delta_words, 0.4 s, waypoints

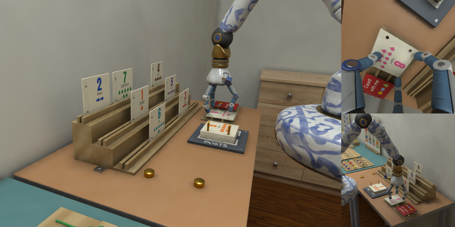R 188 257 881, 3 100 -1, -93 3 37, 81, tips 0 -49 147, 42 24 147, -42 24 147. Base. Camera 301, 1 31 95, 100 -5 0

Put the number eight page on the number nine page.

R right 6 near 2 tipaway 1 tipleft 2 open 48t500476500i521512500m479512500 B500500500
